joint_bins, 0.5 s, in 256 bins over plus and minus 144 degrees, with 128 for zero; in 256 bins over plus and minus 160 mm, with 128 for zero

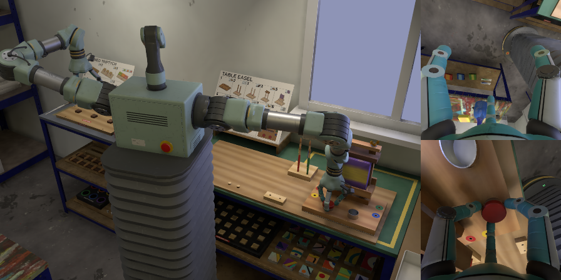R joints 43 92 -89 94 -104 50 58, 247 -604 65, 1 1 -100, -36 93 0, 47, tips 0 -28 146, 32 18 147, -26 15 146. L joints 37 113 -19 126 -102 117 -75, 243 459 441, 0 0 -100, 48 -88 0, 142, tips 0 82 147, 71 -41 147, -71 -41 147. Torso joints 469. Base. Camera -1136 -600 1131, 81 29 -50, 32 -95 -3

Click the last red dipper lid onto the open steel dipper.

128 128 128 128 128 128 128 94 128 125 128 124 127 128 127 129 128 128 128 128 128 128 128 128 255 128 128 128 128 128 128 128 128 128 128 128 128 128
